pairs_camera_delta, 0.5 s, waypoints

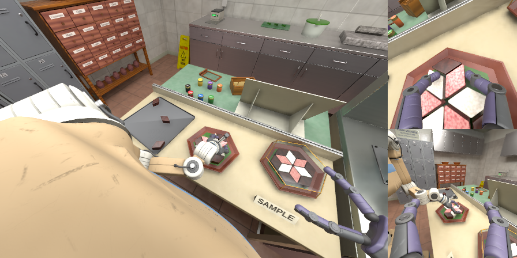R 295 145 307, -59 -59 55, 81 -45 38, 126, tips 0 -74 146, 0 74 147. L 145 69 690, 44 -8 89, 66 71 -26, 49, tips 0 34 146, 0 -32 147. Base. Head 44 52. Camera 632, 0 -61 -79

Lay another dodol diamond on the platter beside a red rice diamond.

R: position x=+0 y=+0 z=+0 rotation rx=+0.0 ry=+0.1 rz=+0.0 | L: position x=-29 y=-35 z=-10 rotation rx=-3.6 ry=+0.3 rz=-5.3 grip=-1 index index_x=+0 index_y=+0 index_z=+0 | base forward=+0 left=+0 turn_left=+0.0
